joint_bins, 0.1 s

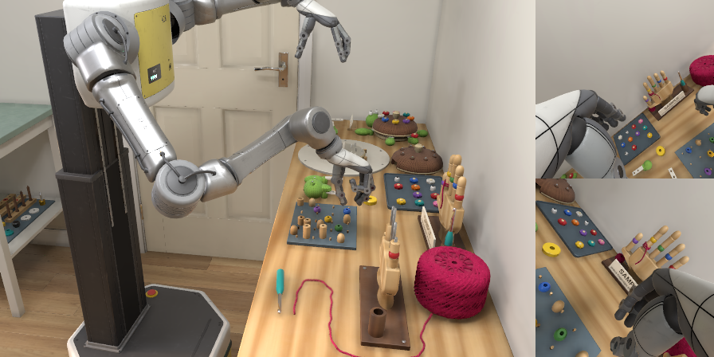R joints 36 31 -42 104 25 -75 31, 675 -134 134, 5 -7 -100, 92 40 1, 22, tips 15 31 134, 26 70 136, 7 69 136, -11 43 71. L joints 85 54 -61 135 67 -99 95, 556 86 440, 0 0 -100, -100 0 0, 104, tips 9 10 133, 25 -112 135, 6 -113 135, -11 -113 131. Torso joints 816. Base. Camera 720 -1289 731, -20 88 -43, 98 22 0

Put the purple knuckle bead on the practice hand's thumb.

125 123 124 131 124 127 130 54 128 128 128 128 128 128 128 128 128 128 128 128 128 128 128 128 128 128 128 255 128 128 128 128 128 128 128 128 128 128 128 128 128 128 128 128
